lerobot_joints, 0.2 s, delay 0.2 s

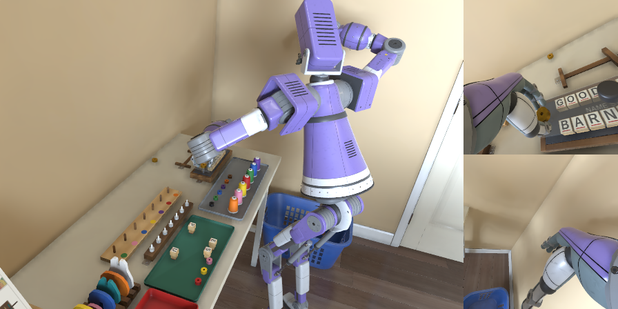R joints 23 115 18 111 102 -64 29, 452 -355 441, 0 0 -100, 100 0 0, 96, tips 15 -12 123, 21 106 124, 4 106 125, -13 107 122. L joints 50 64 -60 129 19 -97 110, 384 296 70, 0 0 -100, -64 -77 0, 33, tips 15 -23 125, 24 -71 126, 6 -71 125, -10 -40 66. Torso joints 462. Base. Camera -760 1061 893, 68 -55 -48, -59 -80 8
{"right_j1.pos": 23.1, "right_j2.pos": 114.5, "right_j3.pos": 17.5, "right_j4.pos": 110.6, "right_j5.pos": 102.4, "right_j6.pos": -63.8, "right_j7.pos": 29.1, "right_grip.pos": 100, "right_thumb_x.pos": 14.9, "right_thumb_y.pos": -12.0, "right_thumb_z.pos": 123.1, "right_index_x.pos": 21.1, "right_index_y.pos": 105.6, "right_index_z.pos": 124.2, "right_middle_x.pos": 3.9, "right_middle_y.pos": 106.3, "right_middle_z.pos": 125.3, "right_ring_x.pos": -12.5, "right_ring_y.pos": 106.7, "right_ring_z.pos": 121.6, "left_j1.pos": 50.3, "left_j2.pos": 63.7, "left_j3.pos": -60.2, "left_j4.pos": 128.7, "left_j5.pos": 19.1, "left_j6.pos": -96.8, "left_j7.pos": 110.3, "left_grip.pos": 34, "left_thumb_x.pos": 15.4, "left_thumb_y.pos": -23.0, "left_thumb_z.pos": 124.5, "left_index_x.pos": 24.0, "left_index_y.pos": -70.5, "left_index_z.pos": 125.6, "left_middle_x.pos": 6.4, "left_middle_y.pos": -70.7, "left_middle_z.pos": 125.0, "left_ring_x.pos": -9.9, "left_ring_y.pos": -40.0, "left_ring_z.pos": 65.9, "t1.pos": 461.9, "forward.pos": 0.0, "left.pos": 0.0, "turn_left.pos": 0.0}

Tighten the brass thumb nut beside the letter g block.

{"right_j1.pos": 23.1, "right_j2.pos": 114.5, "right_j3.pos": 17.5, "right_j4.pos": 110.6, "right_j5.pos": 102.4, "right_j6.pos": -63.8, "right_j7.pos": 29.1, "right_grip.pos": 100, "right_thumb_x.pos": 14.9, "right_thumb_y.pos": -12.0, "right_thumb_z.pos": 123.1, "right_index_x.pos": 21.1, "right_index_y.pos": 105.6, "right_index_z.pos": 124.2, "right_middle_x.pos": 3.9, "right_middle_y.pos": 106.3, "right_middle_z.pos": 125.3, "right_ring_x.pos": -12.6, "right_ring_y.pos": 106.7, "right_ring_z.pos": 121.6, "left_j1.pos": 50.4, "left_j2.pos": 63.4, "left_j3.pos": -60.2, "left_j4.pos": 128.6, "left_j5.pos": 18.9, "left_j6.pos": -97.3, "left_j7.pos": 110.3, "left_grip.pos": 32, "left_thumb_x.pos": 15.4, "left_thumb_y.pos": -26.0, "left_thumb_z.pos": 124.5, "left_index_x.pos": 24.0, "left_index_y.pos": -67.6, "left_index_z.pos": 125.6, "left_middle_x.pos": 6.4, "left_middle_y.pos": -68.2, "left_middle_z.pos": 125.0, "left_ring_x.pos": -10.0, "left_ring_y.pos": -39.9, "left_ring_z.pos": 66.0, "t1.pos": 461.9, "forward.pos": 0.0, "left.pos": -0.1, "turn_left.pos": 0.0}
